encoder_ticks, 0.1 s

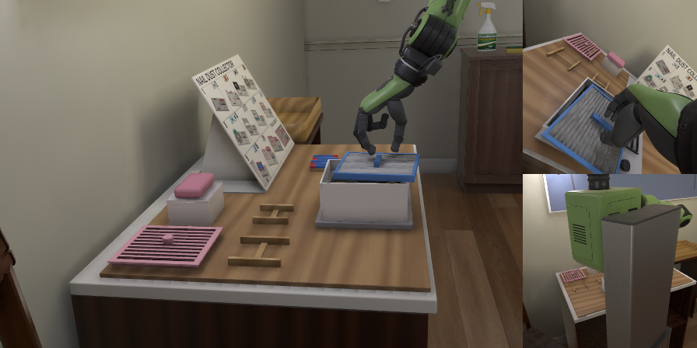R joints -56 72 129 -55 92, 259 -380 923, -9 -1 -100, 90 -42 -8, 28, tips 15 25 124, 24 68 125, 6 68 125, -10 40 66. Torso joints 838. Base. Camera 719 695 1238, -19 -94 -30, -98 21 -6
1415,2869,3511,1426,3090,28,15,25,124,24,68,125,6,68,125,-10,40,66,838,0,0,2048

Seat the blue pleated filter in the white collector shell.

1427,2850,3507,1423,3082,28,15,25,124,24,68,125,6,68,125,-10,41,66,838,0,0,2048
